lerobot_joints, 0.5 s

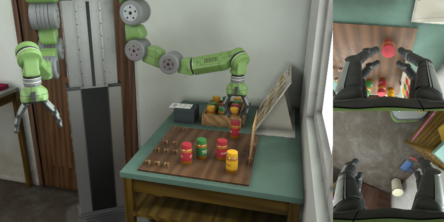R joints 9 -24 85 56 110 160 10, 462 -260 1021, 0 0 -100, 0 100 0, 126, tips 18 -74 147, 18 74 147, -18 74 147, -18 -74 147. L joints 53 2 57 43 133 129 -43, 366 579 928, -1 0 -100, 55 84 0, 40, tips 18 28 147, 18 -28 147, -18 -28 147, -18 28 147. Torso joints 784. Base. Camera 1774 -181 1502, -90 28 -33, 30 95 -2
{"right_j1.pos": 9.4, "right_j2.pos": -24.0, "right_j3.pos": 85.2, "right_j4.pos": 55.7, "right_j5.pos": 109.8, "right_j6.pos": 159.6, "right_j7.pos": 10.4, "right_grip.pos": 100, "right_thumb_x.pos": 18.4, "right_thumb_y.pos": -73.8, "right_thumb_z.pos": 146.7, "right_index_x.pos": 18.4, "right_index_y.pos": 73.7, "right_index_z.pos": 146.7, "right_middle_x.pos": -18.4, "right_middle_y.pos": 73.7, "right_middle_z.pos": 146.7, "right_ring_x.pos": -18.4, "right_ring_y.pos": -73.7, "right_ring_z.pos": 146.7, "left_j1.pos": 53.1, "left_j2.pos": 2.3, "left_j3.pos": 57.3, "left_j4.pos": 43.2, "left_j5.pos": 133.4, "left_j6.pos": 129.1, "left_j7.pos": -42.8, "left_grip.pos": 32, "left_thumb_x.pos": 18.1, "left_thumb_y.pos": 28.2, "left_thumb_z.pos": 146.9, "left_index_x.pos": 18.4, "left_index_y.pos": -28.0, "left_index_z.pos": 147.0, "left_middle_x.pos": -18.4, "left_middle_y.pos": -28.1, "left_middle_z.pos": 146.7, "left_ring_x.pos": -18.4, "left_ring_y.pos": 27.6, "left_ring_z.pos": 146.6, "t1.pos": 784.0, "forward.pos": 0.0, "left.pos": 0.0, "turn_left.pos": 0.0}

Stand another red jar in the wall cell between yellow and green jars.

{"right_j1.pos": 9.4, "right_j2.pos": -23.9, "right_j3.pos": 85.1, "right_j4.pos": 55.7, "right_j5.pos": 109.8, "right_j6.pos": 159.6, "right_j7.pos": 10.4, "right_grip.pos": 100, "right_thumb_x.pos": 18.4, "right_thumb_y.pos": -73.8, "right_thumb_z.pos": 146.7, "right_index_x.pos": 18.4, "right_index_y.pos": 73.6, "right_index_z.pos": 146.7, "right_middle_x.pos": -18.4, "right_middle_y.pos": 73.6, "right_middle_z.pos": 146.7, "right_ring_x.pos": -18.4, "right_ring_y.pos": -73.6, "right_ring_z.pos": 146.7, "left_j1.pos": 53.2, "left_j2.pos": 2.9, "left_j3.pos": 54.6, "left_j4.pos": 43.7, "left_j5.pos": 135.3, "left_j6.pos": 126.4, "left_j7.pos": -41.3, "left_grip.pos": 32, "left_thumb_x.pos": 18.1, "left_thumb_y.pos": 28.3, "left_thumb_z.pos": 146.9, "left_index_x.pos": 18.4, "left_index_y.pos": -27.9, "left_index_z.pos": 147.0, "left_middle_x.pos": -18.4, "left_middle_y.pos": -28.2, "left_middle_z.pos": 146.7, "left_ring_x.pos": -18.4, "left_ring_y.pos": 27.5, "left_ring_z.pos": 146.6, "t1.pos": 784.0, "forward.pos": 0.0, "left.pos": 0.0, "turn_left.pos": 0.0}
